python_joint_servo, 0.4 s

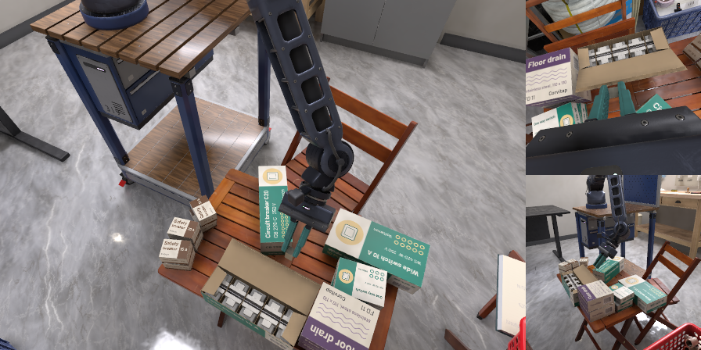R joints -75 68 -4 76 -64 44 -52, 551 719 666, 69 -3 -72, -4 -100 0, 17. Camera 850 795 1331, -55 -27 -79, -45 89 0
arm.servo_j([-1.302, 1.195, -0.065, 1.327, -1.121, 0.771, -0.913])
arm.gripper.move(0.017)

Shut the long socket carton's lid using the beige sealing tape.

arm.servo_j([-1.296, 1.272, -0.075, 1.273, -1.134, 0.750, -0.890])
arm.gripper.move(0.000)
